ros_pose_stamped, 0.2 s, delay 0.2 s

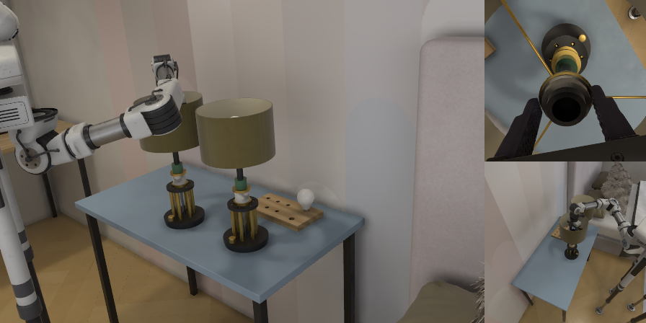R 663 154 344, 1 1 -100, -100 8 -1, 54. Base. Camera 219 -1377 802, 39 85 -35, 89 -44 -8
pose: {position: {x: 0.6629, y: 0.1537, z: 0.3436}, orientation: {x: -0.679, y: 0.734, z: 0.000, w: 0.004}}
gripper: {position: 0.0537}
base: {forward: 0.0000, left: 0.0000, turn_left: 0.000}

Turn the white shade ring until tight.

pose: {position: {x: 0.6623, y: 0.1537, z: 0.3436}, orientation: {x: -0.678, y: 0.735, z: 0.000, w: 0.004}}
gripper: {position: 0.0440}
